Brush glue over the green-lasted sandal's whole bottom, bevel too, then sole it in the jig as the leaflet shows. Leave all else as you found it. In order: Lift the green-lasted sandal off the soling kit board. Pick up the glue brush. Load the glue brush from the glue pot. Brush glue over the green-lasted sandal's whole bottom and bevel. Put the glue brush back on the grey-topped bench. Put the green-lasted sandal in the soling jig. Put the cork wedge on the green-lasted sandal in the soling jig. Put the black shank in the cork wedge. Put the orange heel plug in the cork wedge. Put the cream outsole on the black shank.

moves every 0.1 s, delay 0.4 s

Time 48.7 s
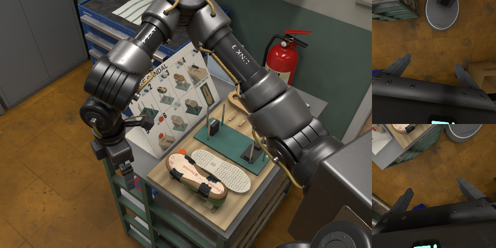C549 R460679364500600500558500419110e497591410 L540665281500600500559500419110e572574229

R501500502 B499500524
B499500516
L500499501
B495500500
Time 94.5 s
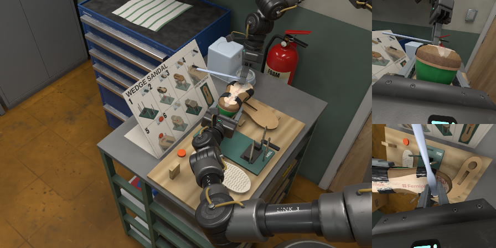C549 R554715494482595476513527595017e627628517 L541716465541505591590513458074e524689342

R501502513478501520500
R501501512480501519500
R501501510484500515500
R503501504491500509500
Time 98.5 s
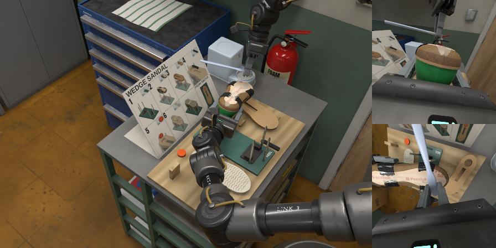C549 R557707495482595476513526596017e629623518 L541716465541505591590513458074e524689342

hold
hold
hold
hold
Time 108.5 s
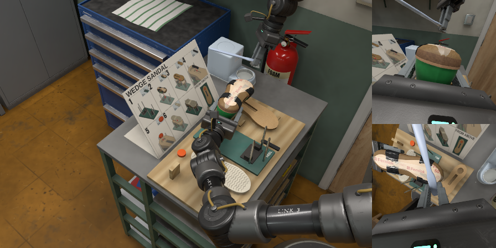C549 R559697495473594480500520598017e635617519 L541716465541499591590514459074e526692342

hold
R501499500
hold
hold
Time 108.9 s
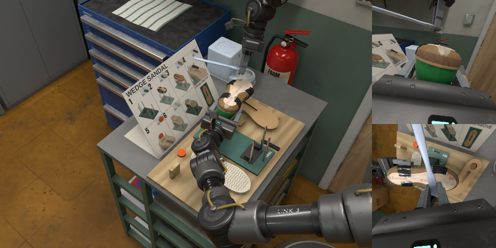C549 R550699488482595476513526596017e624618513 L541716465541499591590514459074e526692342

hold
hold
hold
hold
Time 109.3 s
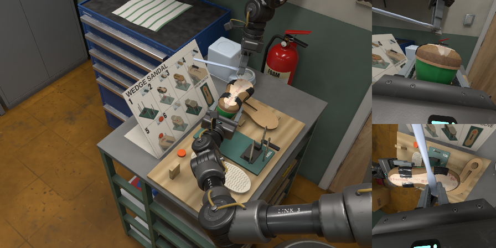C549 R550699488481595476513526596017e624618513 L541716466541499591590514459074e526691342

hold
hold
R503505504
R507511510
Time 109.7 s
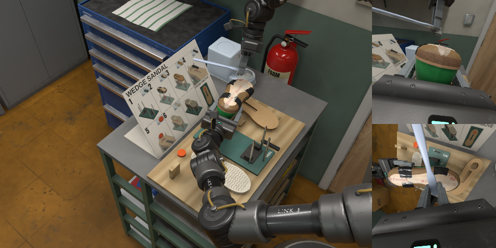C549 R550699488481595476513526596017e624618513 L541716465541499591590514459074e526691342

R511517517499500500500
R513522522498500501500
R513525521492500505500
R512525518486499509500
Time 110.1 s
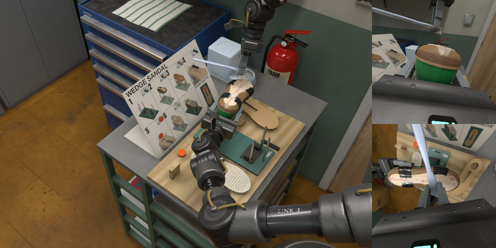C549 R551700489481595477513526596017e625620514 L541716465541499591590514459074e526692342

R509518513485500511500
R505511507489500509500
R501508499496500504500
R496507492502500498500
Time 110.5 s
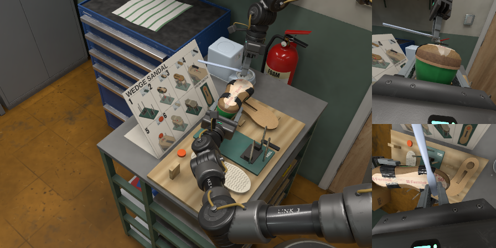C549 R556710497478592469511534593017e634629521 L541716465541499591590514459074e526692342

R492503487510501492500
R491499485515501489500
R492495485514500491500
R493494485509500495500
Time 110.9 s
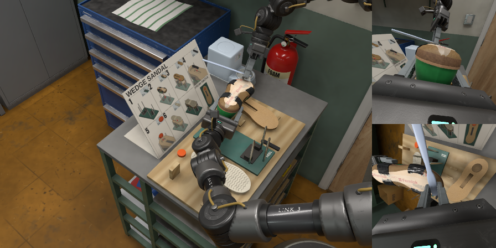C549 R558715500469585458507546588017e638635523 L541716466541499591590514459074e526691342

R494494486
R494494486501500499500
R493495486e490493493
R492496485
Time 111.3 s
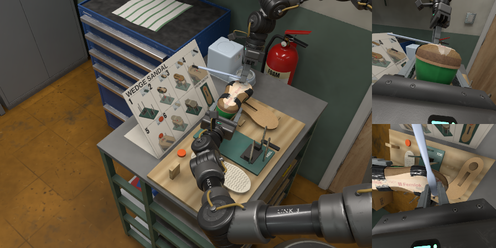C549 R554715495480594474513529595017e627629517 L540717465541500591590514459074e526691342

R491495484
R491495484
R491495484
R489494482
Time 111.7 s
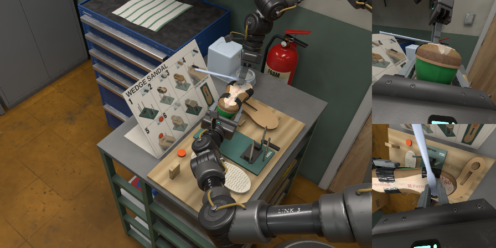C549 R551712489481595476513527595017e622626514 L541716465541500591590514459074e526691342

R488494480
R489494479
R490494477
R491494476
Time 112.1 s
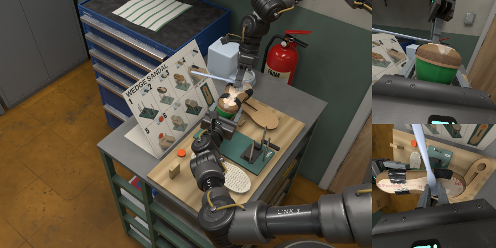C549 R547710483482595476514527595017e618625511 L541716465541500591590514460074e526691342

R492495476
R494495476
R494494477498499501500 L502495502500500500500
R493494477497499501500 L501495501498500501500
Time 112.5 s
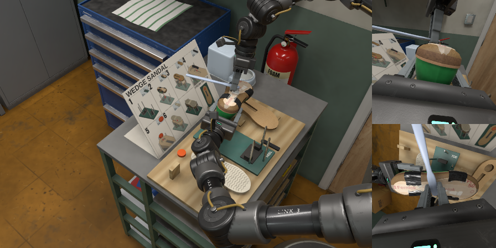C549 R543707474481595476514526596017e613623507 L541716465541499591590513460074e526692341

R494491478493500503500 L501494500494501503500
R494488479492500504500 L502492500491501505500
R493487483501502502500 L501492501491501505500
R491486484513505499500 L501493501492501505500
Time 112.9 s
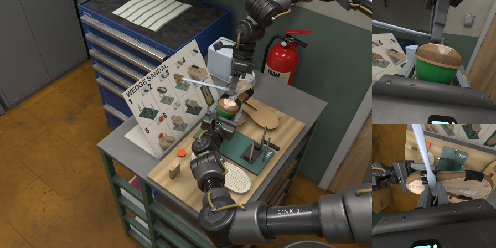C549 R540704466481595475513528595017e610622504 L541716465541500591591513460074e525691341

R488487485523506495500 L500494499493500504500
R487489488529506492500 L499495496494500503500
R488491491526506492500e463474431 L499496496495500502500
R492493495520505494500e475479441 L500496498497500501500
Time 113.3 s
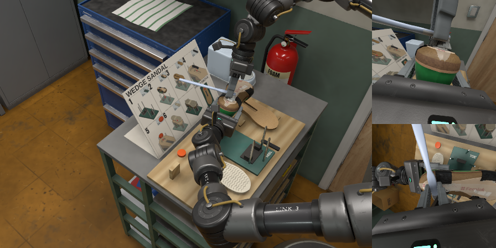C549 R537698458477594474514529594017e606619499 L541714465541514590589513457074e521682341

R500496499511503497500e489485466
R507499502e499491490
R513500501 L501499502500500500500
R515501498
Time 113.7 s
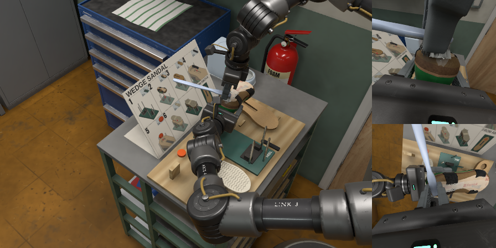C549 R532694453487599510523493597017e592608473 L540713464541523588589513456074e518677341

R513501496
R509500496
R502500498
R496499502
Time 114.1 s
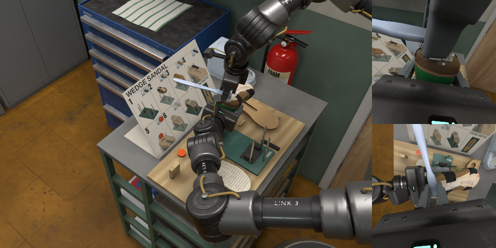C549 R535694453488598516525487596017e593605472 L541713465540525588589513456074e518677342

R490499504
R486499504
R487499502
R491498501
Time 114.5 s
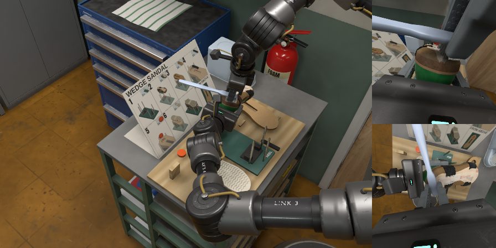C549 R538694452488598516524487596017e593605473 L540713464540525588589513456074e518677341

R496495501499499501500
R501492501495498503500 L502499500502500500500
R505493505487497505500 L501500501504500499500
R507496510478496507500 L501501501505500498500
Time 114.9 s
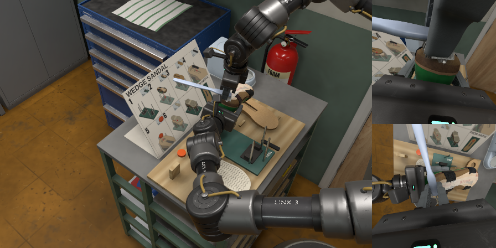C549 R533694453489598516525487596017e592606470 L540713464541525588589512456074e518677342

R508502514473494508500 L501502502506500497500
R509507517473493507500 L502503502507500496500
R510511518481495503500 L501503501509500496500
R510512519492497500500 L501504500511499495500
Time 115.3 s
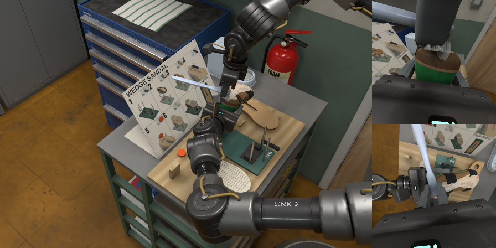C549 R533691454484599503522500598017e599607484 L540713464541522589589513456074e519679341

R510510520501498498500 L500503499511499495500
R512507524505499497500 L501503498509500496500
R515504530505500498500 L501500500506500498500
R517503535
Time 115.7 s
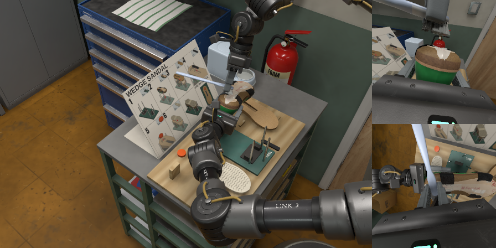C549 R537695462478593471513532594017e610617502 L541715466542510590589514457074e523687341

R519502536
R521503535
R519502526
R514501517
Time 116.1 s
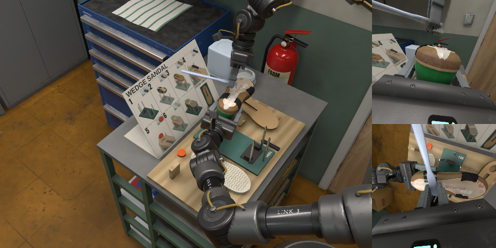C549 R542698473481595476513527595017e615617507 L541716465541499591590514459074e526692342

R507500508
R502500502500500499500
hold
hold
